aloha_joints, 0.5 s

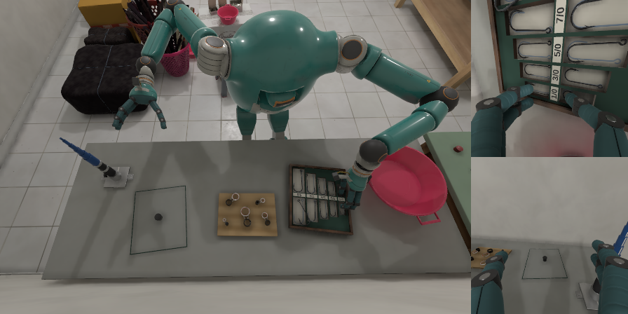R joints -56 27 66 144 156 -14 8, 266 -501 985, 99 -6 -14, -4 -99 12, 126, tips 0 -75 146, 12 74 147, -12 74 147. L joints 88 74 -62 120 65 -74 58, 534 200 779, 37 -8 -93, -91 20 -37, 49, tips 0 33 145, 12 -33 146, -12 -33 147. Torso joints 356. Base. Camera 700 -221 1567, -43 4 -90, 10 99 -1
[1.537, 1.290, -1.087, 2.094, 1.126, -1.284, 1.011, 0.39, 0.000, 0.033, 0.145, 0.012, -0.033, 0.146, -0.012, -0.033, 0.147, -0.981, 0.477, 1.146, 2.508, 2.725, -0.236, 0.137, 1.00, 0.000, -0.075, 0.146, 0.012, 0.074, 0.147, -0.012, 0.074, 0.147, 0.356, 0.000, 0.000, 0.000]

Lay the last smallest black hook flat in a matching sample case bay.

[1.550, 1.299, -1.075, 2.099, 1.149, -1.296, 1.005, 0.40, 0.000, 0.034, 0.146, 0.012, -0.033, 0.146, -0.012, -0.033, 0.147, -0.981, 0.477, 1.146, 2.509, 2.725, -0.237, 0.137, 1.00, 0.000, -0.075, 0.146, 0.012, 0.074, 0.147, -0.012, 0.074, 0.147, 0.356, 0.000, 0.000, 0.000]
